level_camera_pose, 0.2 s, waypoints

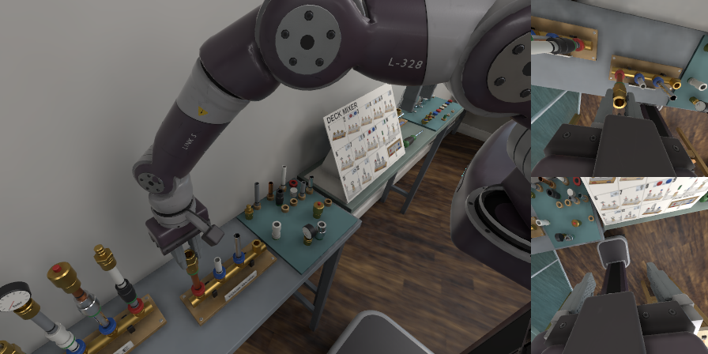R 373 294 637, 0 100 0, 72 0 69, 94. L -147 479 316, 0 100 0, 73 0 69, 24. Base. Camera 677, 1 65 76, 100 -1 0
R593573409500600500572500569094 L463620329500600500573500569024 B500500500

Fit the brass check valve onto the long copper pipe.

L463623329500600500573500569000
